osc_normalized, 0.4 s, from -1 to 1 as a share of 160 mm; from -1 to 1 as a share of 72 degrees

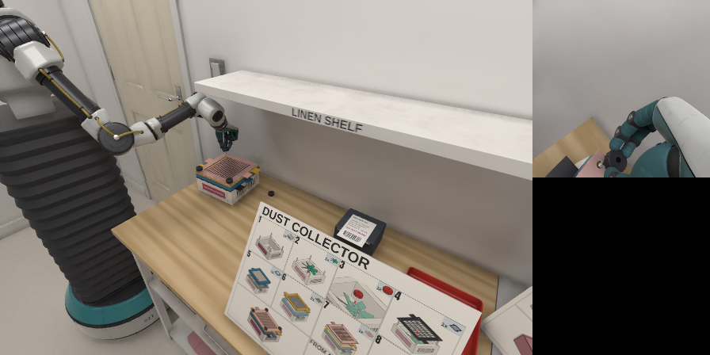R 508 -363 134, 0 1 -100, 88 48 0, 17, tips 16 32 123, 23 64 125, 6 65 125, -10 43 56, -22 42 51. Base. Camera -52 -1222 647, 56 61 -55, 73 -68 -1

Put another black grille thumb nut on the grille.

[-0.013, 0.012, -0.053, 0.000, 0.000, 0.000, 0.96, 0.000, 0.000, 0.000, 0.000, 0.000, 0.000, 0.000, 0.000, 0.000, 0.000, 0.000, 0.000, 0.000, 0.000, 0.000, 0.000, 0.000, 0.000]
